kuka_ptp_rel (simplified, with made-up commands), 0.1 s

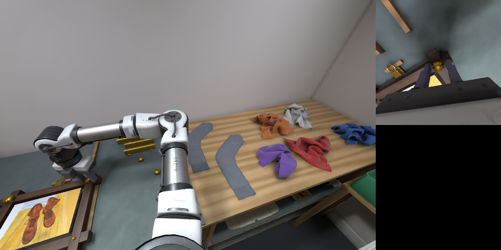R joints 19 95 -91 105 -85 89 104, 653 270 902, 0 -1 -100, -31 -95 1, 38. Torso joints 624. Base. Camera 251 -25 1426, 74 -23 -64, -30 -96 0

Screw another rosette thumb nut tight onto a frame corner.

PTP_REL {A1 0.04, A2 0.60, A3 0.72, A4 -0.05, A5 0.75, A6 0.54, A7 -0.05}
